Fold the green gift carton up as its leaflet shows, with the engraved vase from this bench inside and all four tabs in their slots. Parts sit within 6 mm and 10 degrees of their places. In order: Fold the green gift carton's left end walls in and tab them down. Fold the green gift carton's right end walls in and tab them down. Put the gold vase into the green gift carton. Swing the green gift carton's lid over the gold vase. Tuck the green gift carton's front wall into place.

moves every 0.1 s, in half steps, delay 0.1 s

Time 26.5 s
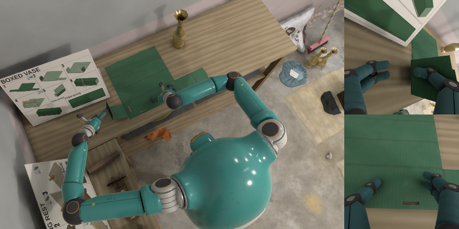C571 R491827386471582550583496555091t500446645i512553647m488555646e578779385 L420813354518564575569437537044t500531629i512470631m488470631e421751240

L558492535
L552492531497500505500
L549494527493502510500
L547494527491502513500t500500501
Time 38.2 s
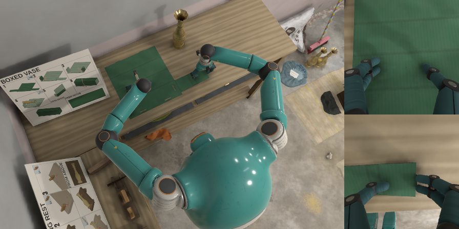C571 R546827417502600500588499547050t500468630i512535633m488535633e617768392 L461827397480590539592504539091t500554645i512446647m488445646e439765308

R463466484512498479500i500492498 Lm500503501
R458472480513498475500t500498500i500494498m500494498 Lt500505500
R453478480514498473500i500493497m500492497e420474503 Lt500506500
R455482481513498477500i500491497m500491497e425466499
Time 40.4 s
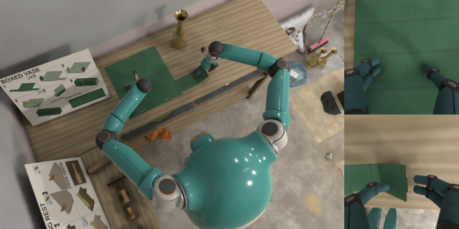C571 R548824419489599499587510548045t500468629i512530630m488530631e625760392 L461827397480590538592504539092t500555646i512446647m488446647e439765308

Lm500500501
hold
R494510498497500505500
R485522494494500513500
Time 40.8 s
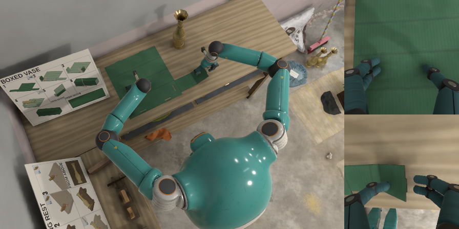C571 R548824419488599499587511548045t500468629i512530630m488530631e625760392 L461827397480590538592504539092t500555646i512446647m488446647e439765308

R475528490 Lm500499500
R466520486501500498500
R466512486509500484500
R477506491514500473500
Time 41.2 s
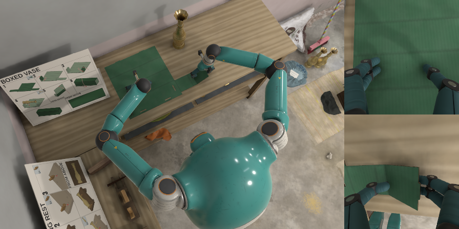C571 R543828416486599498587513548045t500468629i512530630m488530631e623763392 L461827397480590539592504539092t500555646i512446647m488446647e439765308

R486504495517500468500
R491502499520500468500
R493498500520500468500
R493496500518500466500
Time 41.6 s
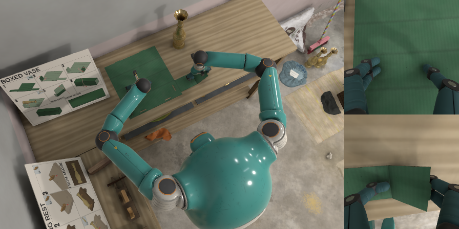C571 R541829415509599512587486548045t500468629i512531630m488530631e611762394 L461827397480590539592504539092t500555646i512446647m488446646e439765308

R493496500518500466500
R492494497520498468500
R492492497520498468500i500500501
R490490498520498468500e431480494 Lt500505499
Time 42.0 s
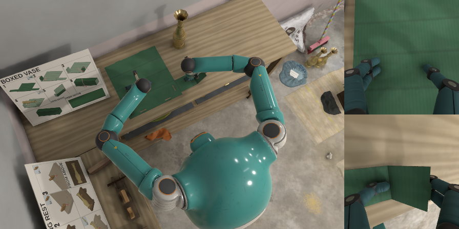C571 R540827414531591527580459544045t500468629i512531630m488531631e597760394 L461827397480590539592504539092t500555646i512446647m488446646e439765308

R485488497522498469500e422466490
R478486492520498470500i500499500e417462484
R471484490516496480500e428462482
R466480486508496496500e454462485
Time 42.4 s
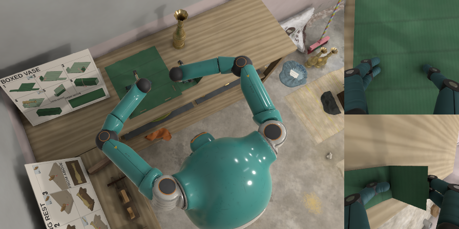C571 R537824413550577541568436537045t500468629i512531631m488530631e581754391 L461827397480590538592504539092t500555645i512446647m488446646e439765308

R463470484498498510500e480454494 Lt500505500
R459466482491498523500i500498499e503454499
R459466479490496529500
R456460479489496534500
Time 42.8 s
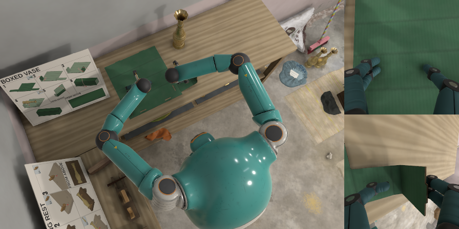C571 R529817408541582541573444539045t500468629i512531631m488531631e576745390 L461827397480590538592504539092t500555645i512446647m488446646e439765308

R454464478488496535500i500499499
R450466477488498535500 Lt500505501
R445470477489498536500
R442474475492496536500
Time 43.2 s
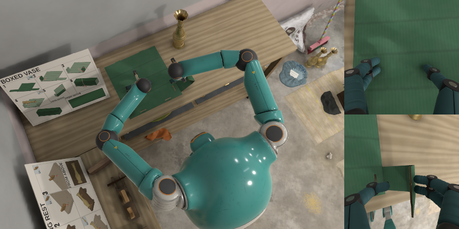C571 R519809403517593534583468545045t500468629i512530630m488531631e582740391 L461827397480590539592504539092t500555646i512446647m488446646e439765308

R441482473494496533500i500501500
R439492472497498529500 Lm500499501
R442504472502498521500t500499500
R448518476508498513500 Lt500505499
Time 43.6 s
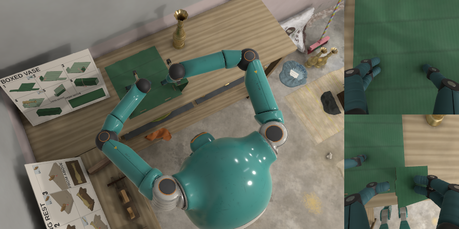C571 R506805396494595531587490548046t500468629i512531630m488532631e583740391 L461826397480590539592503539092t500555646i512446647m488446647e439765308

R461528483509498504500
R474536492508500498500
R488538499508500496500
R497536501505500496500
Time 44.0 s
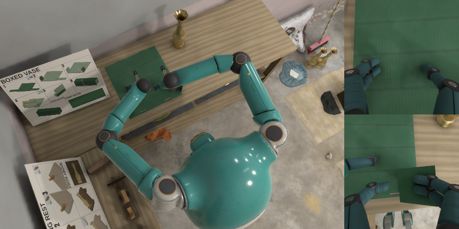C571 R498811392492592537587489548046t500468629i512531630m488531630e576743389 L461827397480590538592504539092t500555645i512446647m488446647e440764308

R507510507503500502500
R520472516500500514500
R532444524497498525500 Lm500499500
R539438527497500529500m500501500
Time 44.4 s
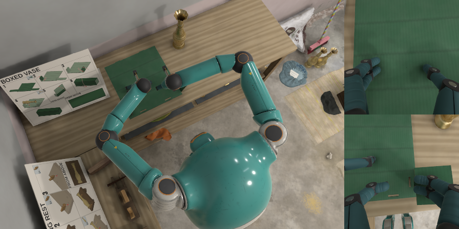C571 R501809394486591539588493548046t500468629i512531630m488531630e579743390 L461827397480590538592504539092t500555645i512446647m488446647e440764308

R550446533497500529500 Lt500506500
R564458542496500531500
R576472548496502531500t500500501i500499500m500499500
R584484551494502530500t500502500i500498500m500497499
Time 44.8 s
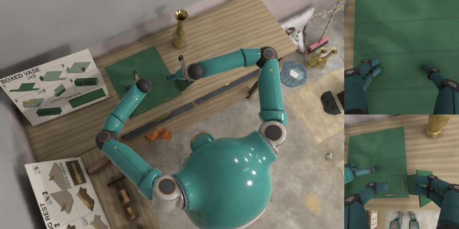C571 R513797402465586536587515547046t500468629i512531630m488531630e603740394 L461827397480590538592504539092t500556646i512446647m488446646e439764308

R584496551492502529500t500505499i500496499m500495499e637500474
R586506552492502529500i500496499
R585512549492502526500t500499500i500501501m500502501
R585514549492500526500i500503501
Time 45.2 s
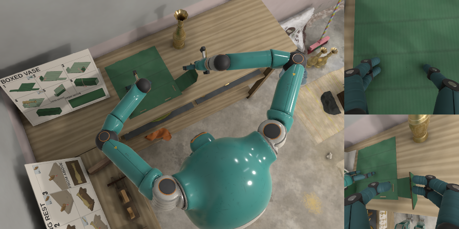C571 R531796412448579533582536544038t500472629i512527629m488527630e633740389 L461827397480590539592504539092t500556646i512446647m488446646e439764308

R565512540494500520500
R531508522498502510500
hold
Lt500505499
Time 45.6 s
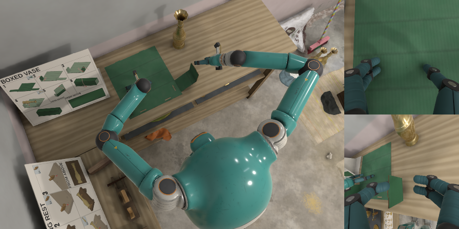C571 R542798418439573530577547542044t500469629i512530630m488530631e648740381 L461827397480590539592504539092t500556646i512446647m488446646e439765308

hold
R498502503
R499506504
R510528510499500504500 Lm500499501
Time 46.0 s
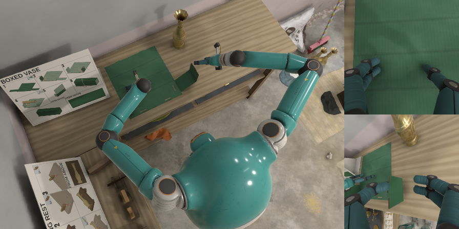C571 R541798419439573531578547542045t500469629i512530630m488530631e648740381 L461827397480590538592504539092t500556645i512446647m488446646e440765308

R523554516499500509500
R521576515494500515500
R509582508489500519500e504534501 Lt500505500
R493568500e493532507
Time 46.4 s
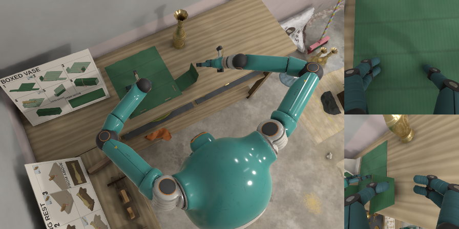C571 R545810421433569528573555540045t500469629i512530630m488530631e651744380 L461827397480590538592504539092t500555645i512446647m488446647e440764308

R475540490498500506500e485530511
R452506479497500508500
R433488466492500512500 Lt500505501
R426480466494500513500
